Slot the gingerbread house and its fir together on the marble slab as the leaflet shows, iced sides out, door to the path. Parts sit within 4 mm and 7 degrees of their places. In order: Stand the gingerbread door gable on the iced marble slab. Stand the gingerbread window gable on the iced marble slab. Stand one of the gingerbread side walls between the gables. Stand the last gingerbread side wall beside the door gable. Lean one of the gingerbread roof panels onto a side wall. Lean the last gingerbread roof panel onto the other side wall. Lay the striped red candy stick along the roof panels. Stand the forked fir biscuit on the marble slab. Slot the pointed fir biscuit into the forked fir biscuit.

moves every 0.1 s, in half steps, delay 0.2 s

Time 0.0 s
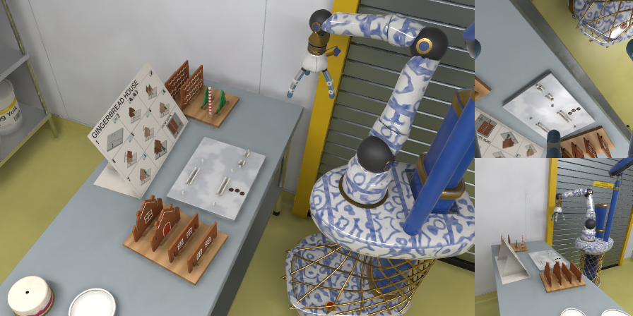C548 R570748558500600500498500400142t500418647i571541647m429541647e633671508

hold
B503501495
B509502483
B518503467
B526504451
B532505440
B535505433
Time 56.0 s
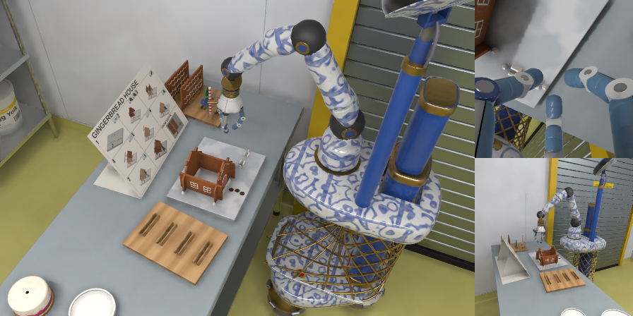C548 R501790551497600495538506592025t500479647i518510646m483510647e554674519

hold
hold
R497478507500504500500t500499500i501501500m499501500
R491458520501514503500t500494500i506503500m494503500
R476454551502532505500t500491500i508505500m491505500
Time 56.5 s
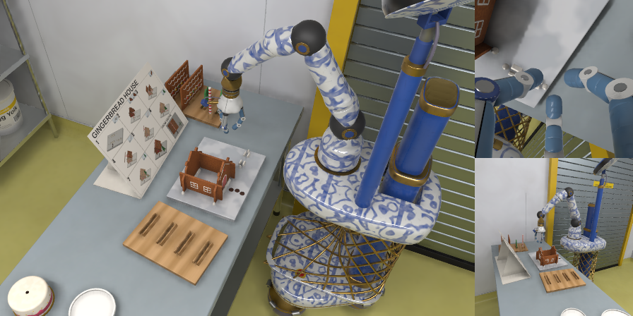C548 R501790551497600495538506592025t500479647i518510646m483510647e554674519

R461460581504552506500
R451462599503564508500
R448460604502568512500
R449460609501570513500
R447460608500570515500
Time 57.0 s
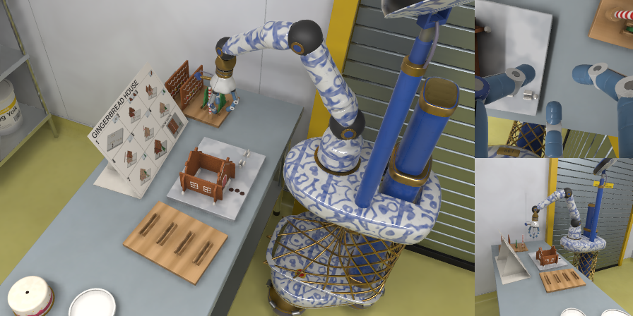C548 R492778569490600500571507570043t500470647i525515646m474515647e552676521

R447460608500570515500
R449460609497570516500
R446464610496570520500
R446470610495568522500
R446492610493568521500
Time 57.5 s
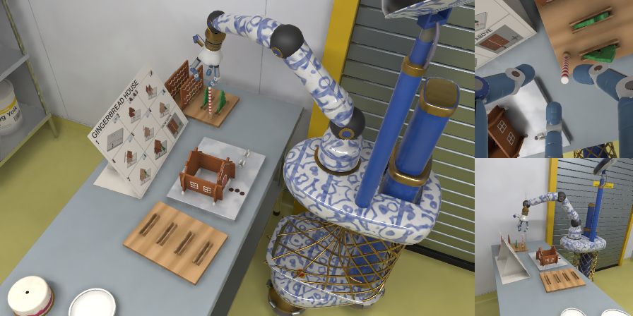C548 R478767598480598507597519514044t500470647i526515646m474515647e541685530

R448520604491564520500
R461556581493550517500
R476576551496532514500
R490570524500516509500
R496552509500506504500
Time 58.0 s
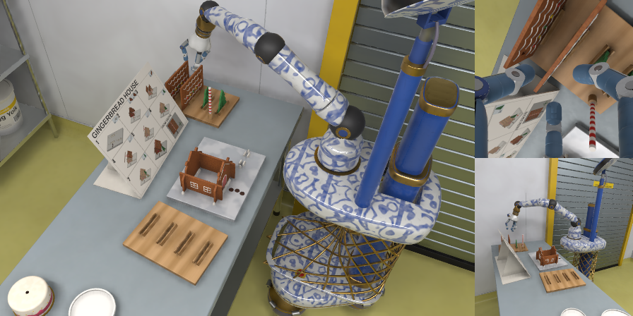C548 R466772622472595514587531462044t500470647i526515646m474515647e532703547

R499526502
R500510500
hold
hold
R500518500t500503500i498499500m503498500
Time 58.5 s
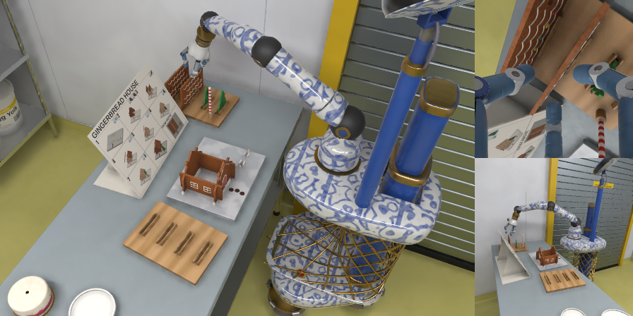C548 R465781624470594515584534458044t500470647i526515646m474515647e530708550

R500536500t500505500i496498500m504497500
R500550500503500499500t500505500m504497500
R500550500t500505500i496498500m505497500
R500544500t500501500i499499500m502500500
R500534500t500504498i496497498m505497498
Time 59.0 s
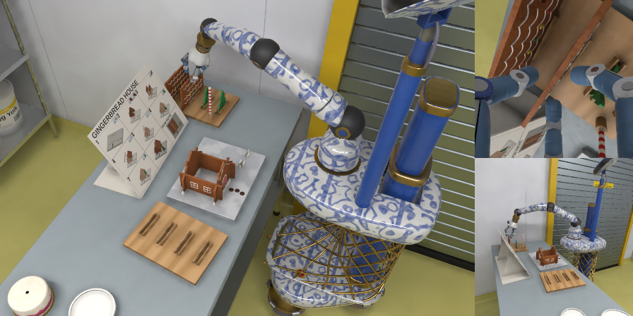C548 R465789624470594516584534458035t500475647i523513646m477513647e529710550

R500518500t500501500i499499500m502499500
Rt500503499i498498499m503498499
Rt500505499i494497498m506497498
Rt500501501i500500501m501500501
Rt500503501i498499501m502499501
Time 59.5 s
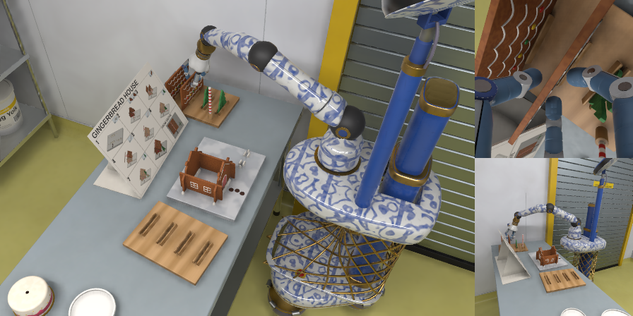C548 R465795624470594516584534458028t500478646i520511646m482511646e528713550

Rt500502501i499500502m501499502
Rt500505500i497498501m504498500
Rt500505500i496498500m504497500
Rt500505500i496497500m505497500
Rt500505500i495497500m504497500
Rt500500499m505497500
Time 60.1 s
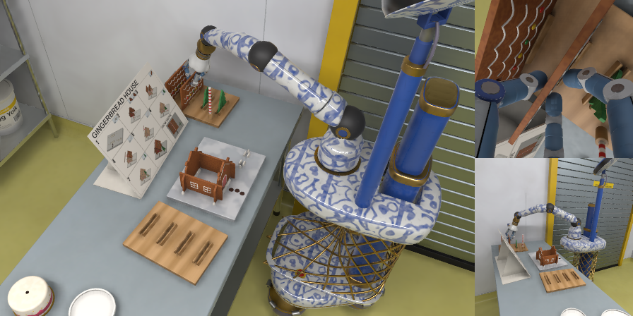C548 R465795624470594516584534458017t500484647i516509647m486508647e528713550

Rt500499499i495497500m506496499
Ri495496499m506495499
Ri495496500m506495499
Ri495497500m505496499
Ri495497500
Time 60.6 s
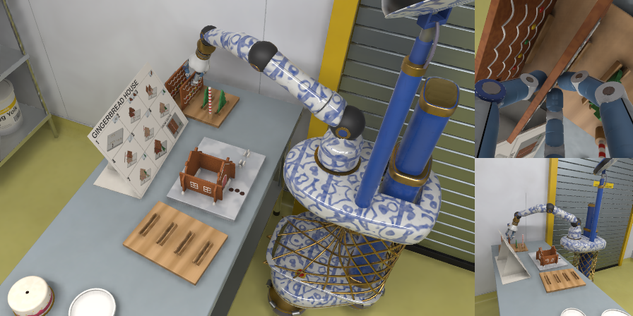C548 R465795624470594516584534458010t500483647i510506647m491506648e528713550

Rt500504498i496497497m505496497
R500500500t500508497i492495494m509494494
Rt500512495i488492491m514491491
Ri488492491m513491490
Rt500512495i488492492m513491491
hold
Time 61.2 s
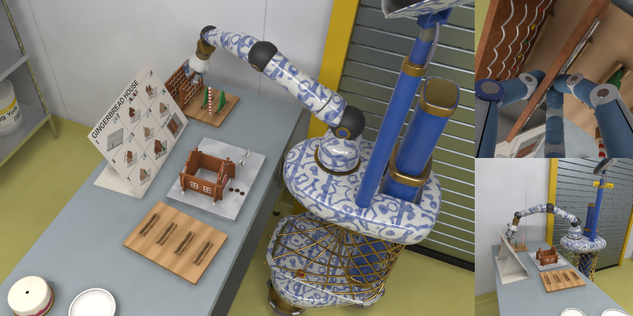C548 R465795624470594516584534458005t500483647i507505647m495505647e528713550

hold
R500476500
R500450500
R500420500
R500406496502496501500
R507412468509484495500
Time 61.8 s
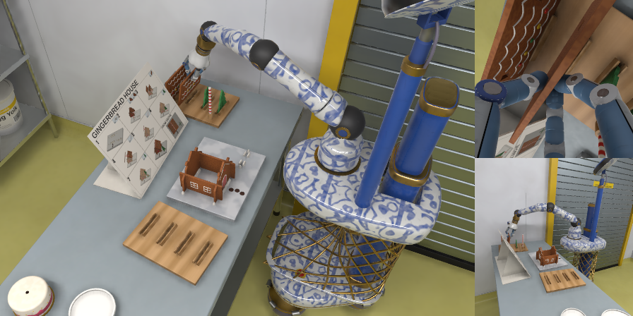C548 R465788624470594516584534458003t500486646i506504646m495504647e528711550

R517434435517472490500
R521464407524460484500
R523490390529452478500
R526504385531448474500
R527508383531448470500
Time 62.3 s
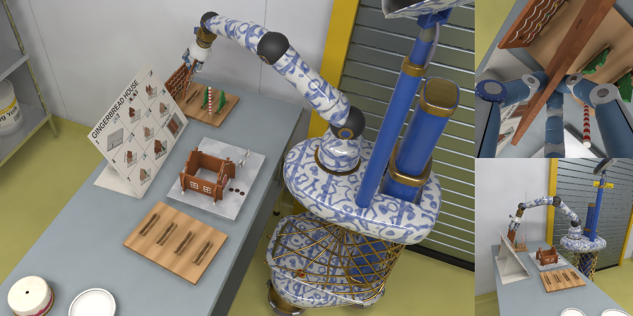C548 R468772610473593523593531483003t500485647i506504646m495504647e533695536

R526506385528450466500
R524506384527452464500e516484398
R525508382526454461500
R525508382525456458500
R526508385524458454500
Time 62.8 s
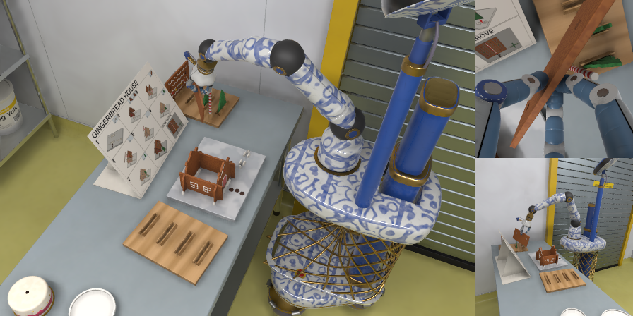C548 R475773580484592537595503532003t500485647i506504646m495504647e540684510

R526508385523460451500
R524508384522464449500
R524508384520466448500
R524510384519468445500
R523512386518472444500
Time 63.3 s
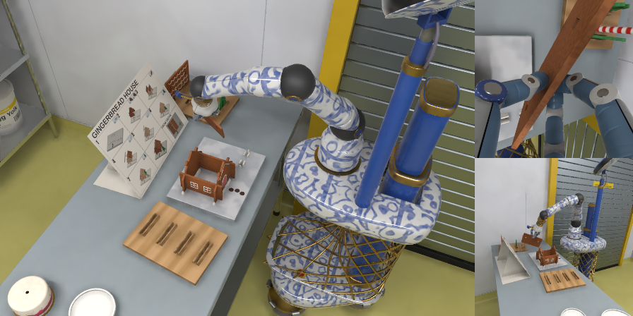C548 R482775551505584553569459559003t500485647i506504646m495504647e544686486

R518516392516478448500
R513520403513482455500
R508520427509488469500
R504518451506494481500
R501512477
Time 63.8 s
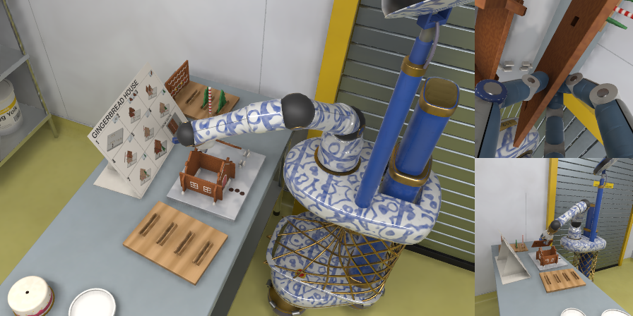C548 R487778524525570567531429563003t500486646i506504646m495504647e543697470

hold
R500500500
hold
R500500500
R499502497
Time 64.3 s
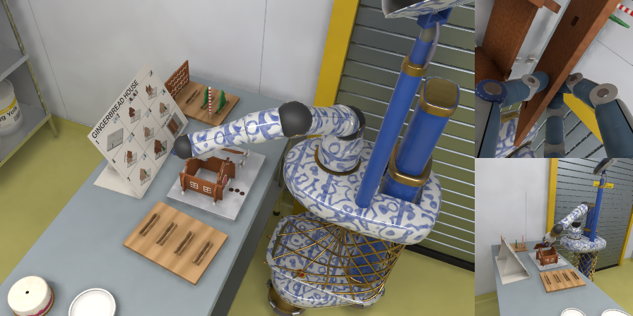C548 R487780519528567569526426562003t500486646i506504646m495504647e542702466

R499504493502500501500
R498506490
R498506490504502502500
R500506491
R500506491
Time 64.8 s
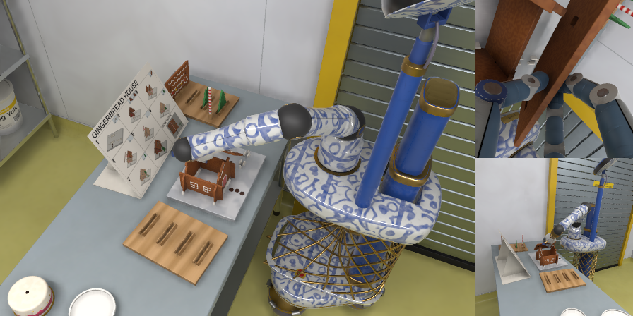C548 R486781518528566569527425561003t500486646i506504646m495504647e541703466

R500504491502500501500
R497506492
R498506495
R497506497
R498506495
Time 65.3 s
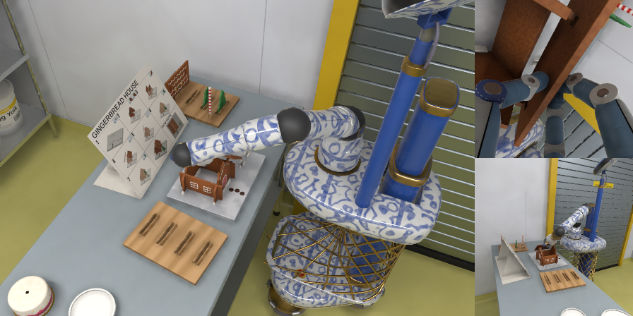C548 R486783516528565571528424559003t500486646i506504646m495504647e541705464

R498508495
R499508493
R502498501
R501496503
hold
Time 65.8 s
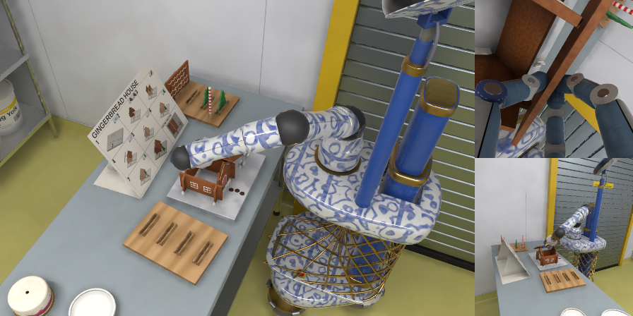C548 R486784515528565571528424559003t500486646i506505646m495505647e540706464

hold
hold
hold
R502498501
R503496503
R502494505
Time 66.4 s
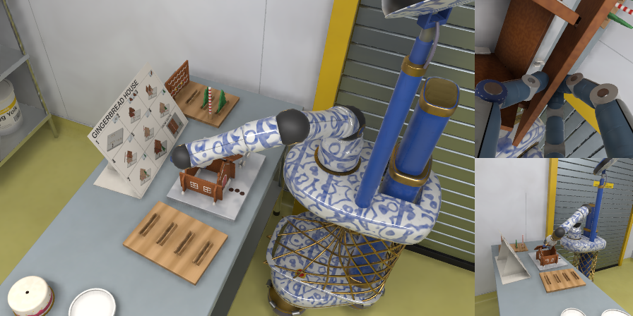C548 R486784515528565571528424559003t500486646i506504646m495504647e540706464

R499494506
R497494503
R496498498
R497504497
R498508495
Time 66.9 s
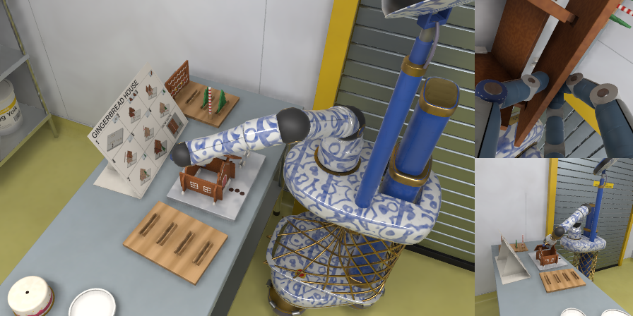C548 R485783516528565570528424559003t500486646i507504646m495504647e541705464

R498508495
R498506495
R498508495
R500498500
R501496503
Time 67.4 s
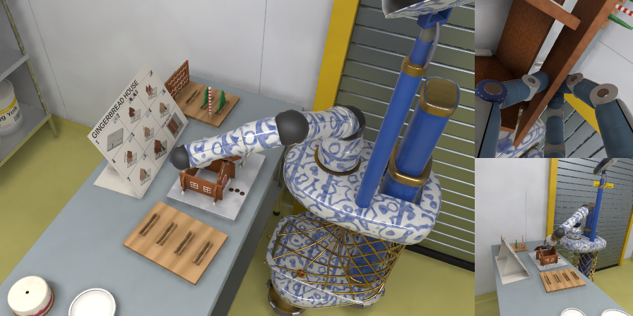C548 R485784515528565571528424559003t500486646i506504646m495504647e540707464

hold
hold
hold
hold
hold
R500502500503500499500
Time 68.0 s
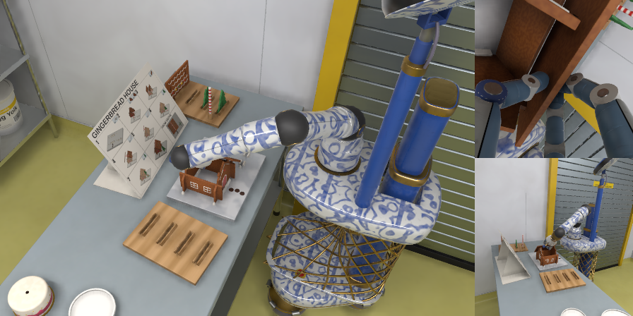C548 R485784515528565570528424559003t500486646i506504646m495504647e540706464

R499504497504500500500
R500506496504502500500
R500506496504502500500
R497506497505500498500
R497504497
R499504497503500499500
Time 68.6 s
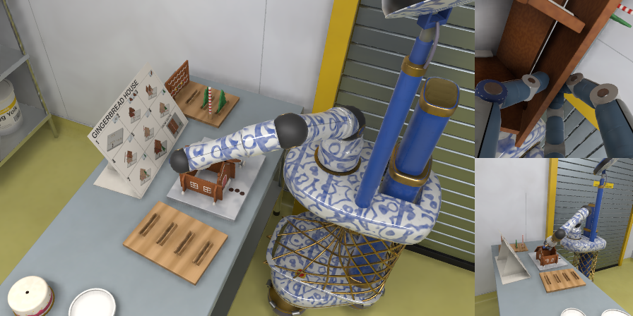C548 R485785514528563572528423557002t500486646i506504646m495504647e539709463

hold
hold
hold
Rt500506497i492495495m509494495
Rt500501499i498499499m502499499
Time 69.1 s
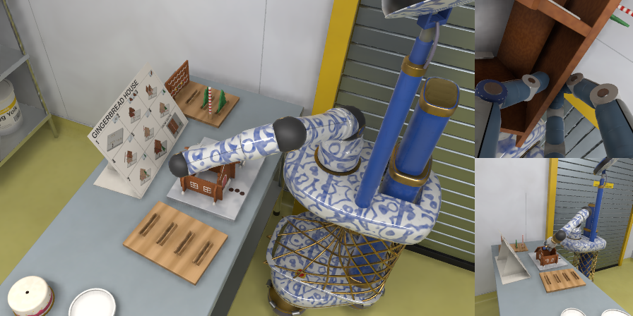C548 R484786513529561574527421555005t500485646i508505647m494505647e539711462

Rt500499500i501500500m499500500
Rt500499500i501501500m499501500
Rt500498500i502501500m498501500
Rt500497500m498501499
Rt500493500i508504499m492504499
Rt500492500i509504499m489505499
Rt500496500i508504500m490504500
Rt500501500
hold
Rm499500500
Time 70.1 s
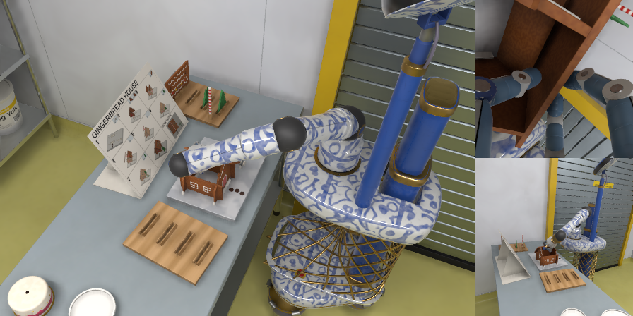C548 R484786513529561574527421555024t500477646i516509646m485510646e539711462

hold
hold
R495484487
R488464473
R487436470499502502500
R486420487499504506500t500497500i503502500m497501500
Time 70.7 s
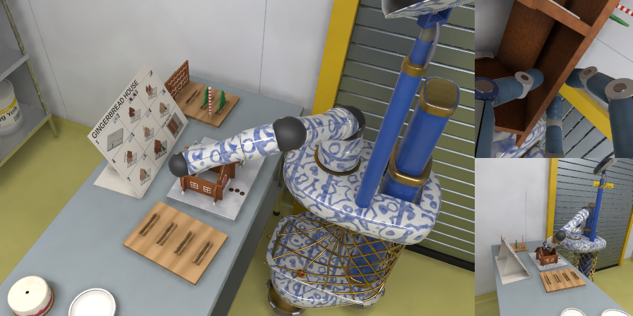C548 R484785512529561574527421555025t500479646i518510646m482511646e539710462

R480438537500510520500t500491500i508505500m492504500
R475470589500516535500t500491500i508505500
R472494616500522546500m494504500
R472502621499522548500
R470506620497522547500
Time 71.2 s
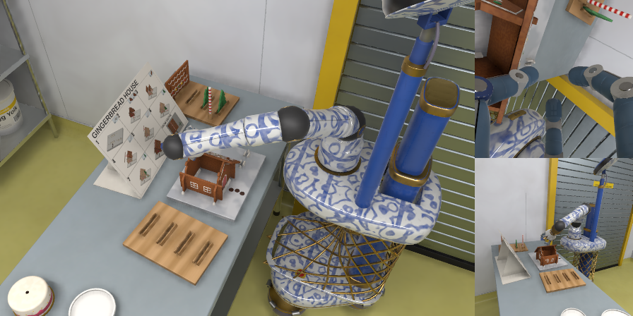C548 R479771517525566571542426553038t500472646i523514646m477513646e540704466

R472508621495524546500
R472508621495524548500
R470508620493524547500
R471508623493526547500
R471508623492526544500
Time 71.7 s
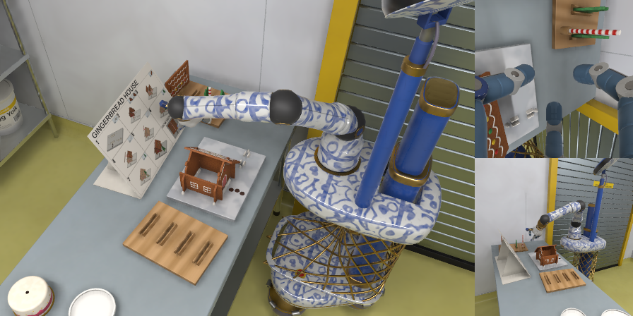C548 R471772548510575565578453541044t500470646i526515647m474515646e535700477

R472508621490526544500
R472508621487526545500
R471508623487526545500
R471508623485528544500
R469510622484528543500
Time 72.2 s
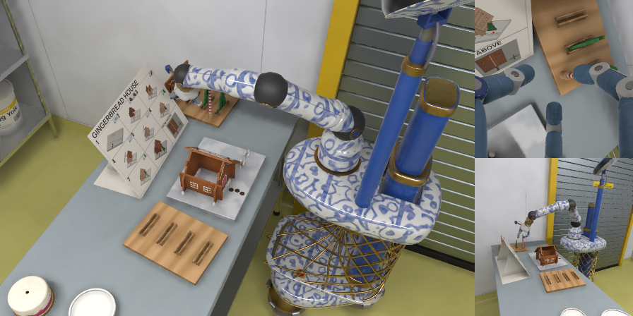C548 R463775580495582558597491522044t500470646i526515647m474515646e528699496

R469510622484528543500
R472510621482528542500
R473514619481528540500
R474518611481524538500
R477522594484520532500
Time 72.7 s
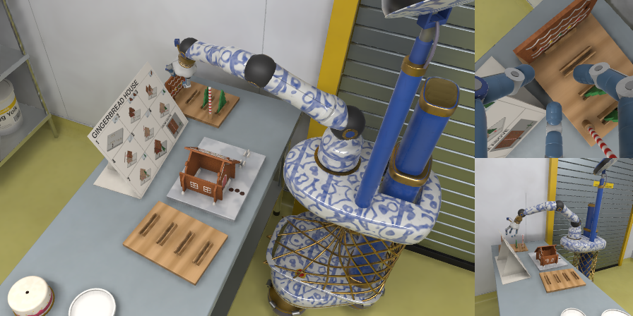C548 R455777611478584549596528494044t500470646i526515647m474515646e523705523

R484524567488516523500
R491526540492510514500
R495518517
R498506506500500504500
hold
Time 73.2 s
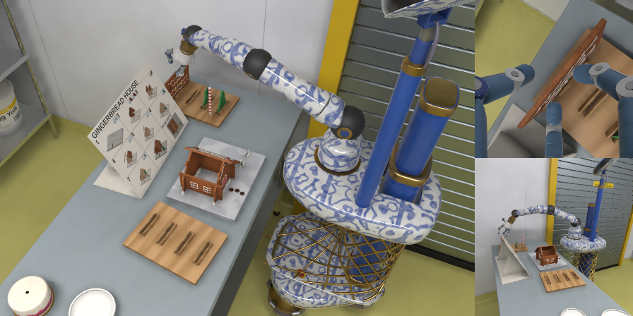C548 R449783632468584543584546473044t500470646i526515647m474515646e523716545

hold
R501516498t500502500i498498500m502499500
R501530498499498502500t500504500i496497500m504497500
R500540500t500504500
R502542501t500504500i496498500m504497500
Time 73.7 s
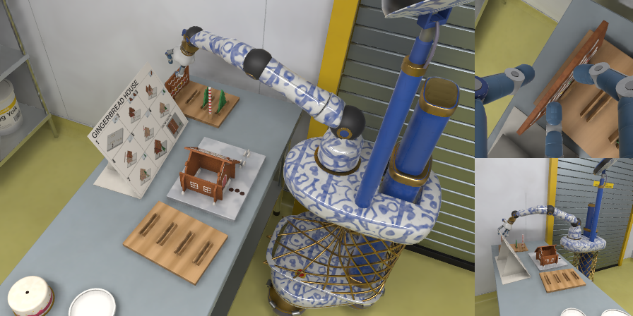C548 R449785632466584543584548473044t500470646i526515647m474515646e523717545

R502538501t500504500i496498500m504498500
R500526500i496498499m504498499
R500514500t500501500i498499500m501499500
Rt500502499i497498499m503498499
Rt500505498i493496497m507496497
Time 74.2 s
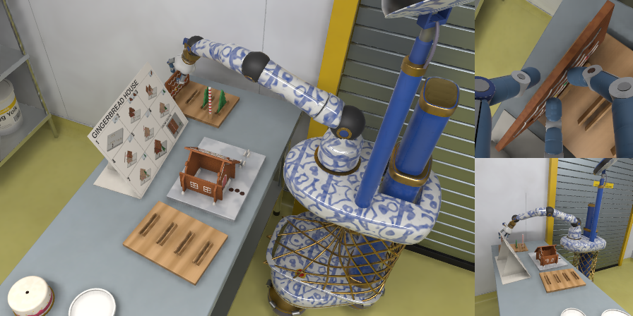C548 R449794632465583543583548474030t500477646i520512646m480512646e522720546

Rt500501500i499499500m501500500
Rt500503499i496498498m504498498
Rt500501502i500500502m500500502
Rt500502501i499499501
Rt500502501i499499502m501500502
Rt500504500i497498501m503498501
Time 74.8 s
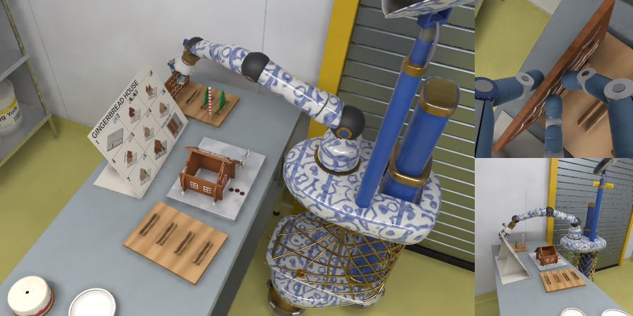C548 R449795632465583543583548474020t500481646i515509645m484509645e522720547

Rt500505500i496498500m504498500
Rt500499500i495497500m504497500
Ri495496499m505496499
Rt500499499i495496499m505496499
Ri495496499m505496499
Ri495496500m505497500
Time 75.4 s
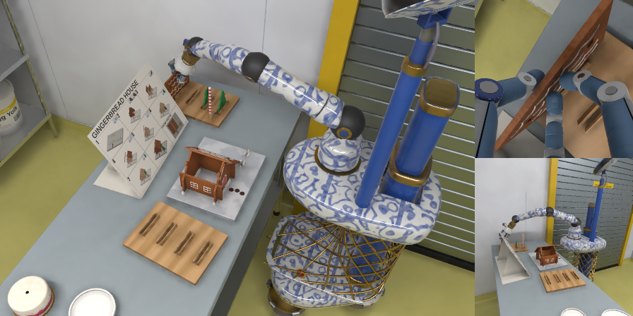C548 R449795632465583543583548474015t500480647i511508647m488508647e522720546

Rm504497500
Ri495496499m505496499
Rt500505498i496496497m503497497
Rt500509497i492494494m508494494
Rt500512495i488491491m512492491
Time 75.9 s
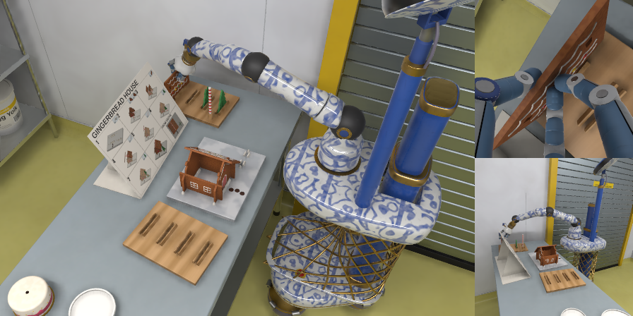C548 R449795632465584542584548473010t500478647i507505648m493505648e522720546

Rt500512495i488491491
hold
hold
R497474501
R500446500
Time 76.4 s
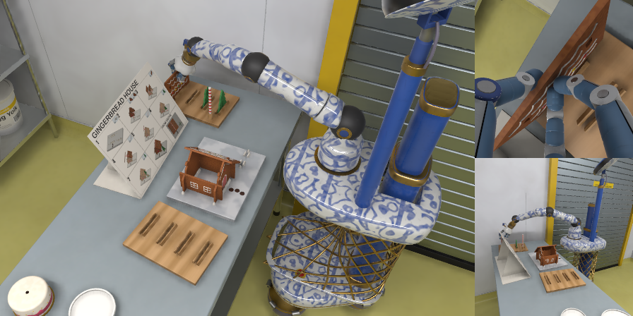C548 R449795632466584542584548473007t500480647i505505646m494505646e522721547

R503416499
R507400499m511493493
R513392495
R519390491
R524390489
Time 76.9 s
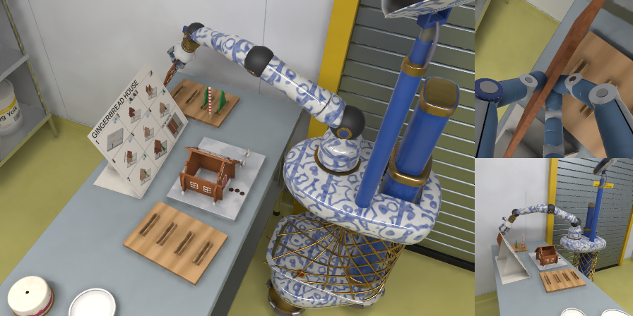C548 R450777632465583543583548474003t500484646i505503646m494503645e525714545

R523390486
R525394478503494499500
R527400464503488497500
R526414439505478493500
R524432419509470489500
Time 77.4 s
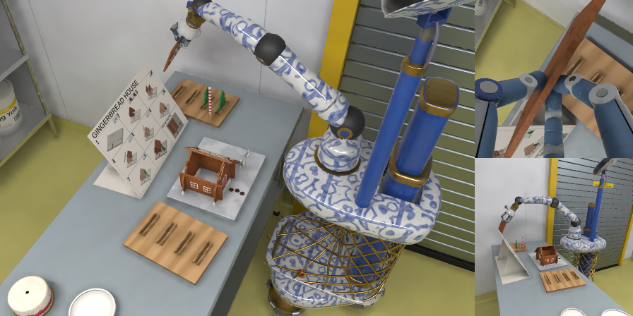C548 R456749628464583543584549477003t500484646i505503646m494503645e531699540

R522458403512462488500
R519480395514458488500
R516496392513454486500
R513506388513454486500
R513510388513454486500
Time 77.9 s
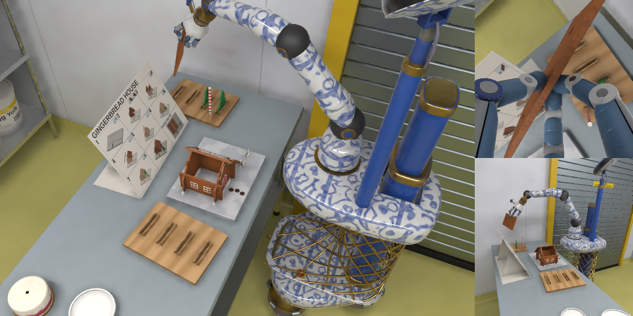C548 R462737605458582539590542509003t500484646i505503646m494503645e544681525

R513512388511452485500
R513512390510452487500
R512512392510452487500
R513510390508452486500
R513510390508452486500
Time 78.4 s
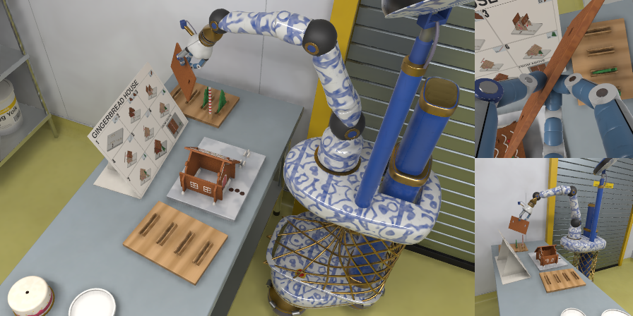C548 R465740575453583529582528550003t500484646i505503646m494503645e560671515

R512512392507452488500
R512512392507452488500
R512510392507452488500
R512510392507452490500
R512510392505452489500
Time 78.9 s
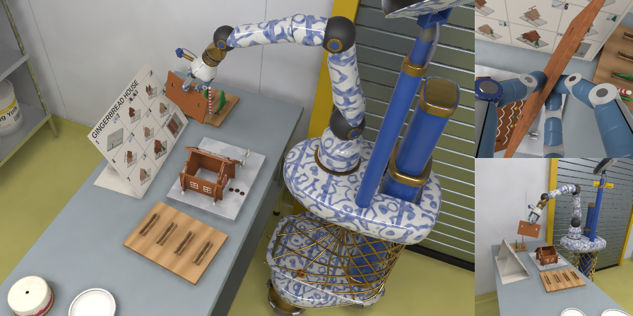C548 R468743546453587516554514583003t500484646i505503646m494503645e571667512

R512510392505452489500
R511510389505450489500
R511510389504450491500
R512512392502452490500
R511512394502452490500
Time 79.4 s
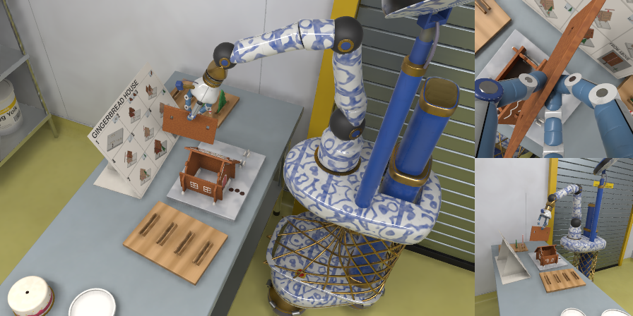C548 R471746517458591501514505599003t500484646i505503646m494503645e576666510

R510510391502450490500
R510510391501450492500
R512510392501450492500
R512510392501450492500
R510510391501452492500
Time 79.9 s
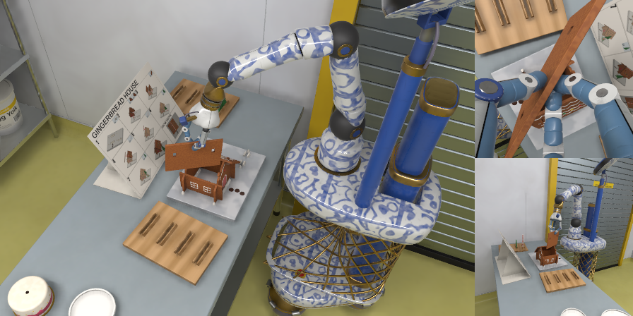C548 R474749488468594487470503595003t500484646i505503646m494503645e572667506

R509512393500452491500
R509518393499450493500
R510526396499452493500
R510542402498456495500
R508558412496460494500e454532460
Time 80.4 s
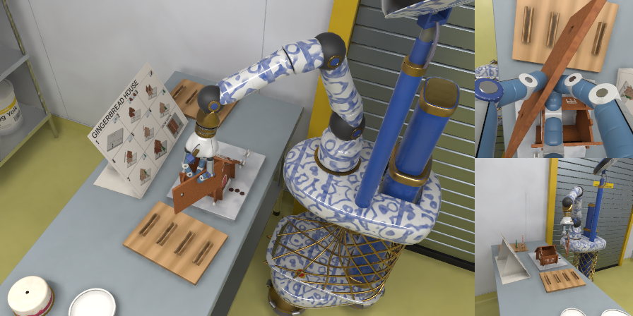C548 R477753459483596478432505573003t500484646i505503646m494503645e563671499

R507576429497468497500
R505590448497476497500
R503598468498486499500
R500596485498492499500
R502576496
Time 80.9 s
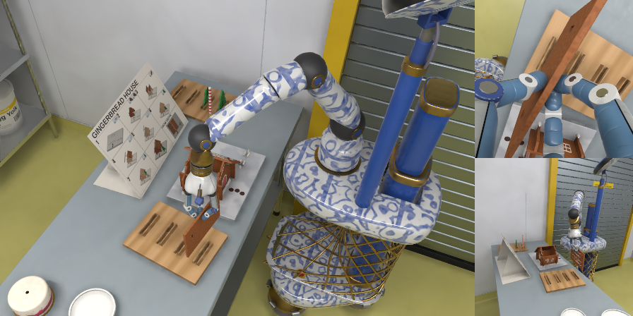C548 R480772439495596474413509549003t500484646i505503646m494503645e551680489

R501552503
R501526503
hold
R499498502
hold
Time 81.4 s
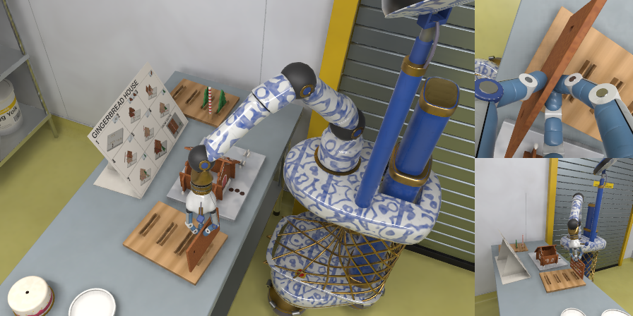C548 R480787438496596473412510547003t500484646i505503646m494503645e545685486

hold
hold
R499500502
R498504504501502503500
R498508504
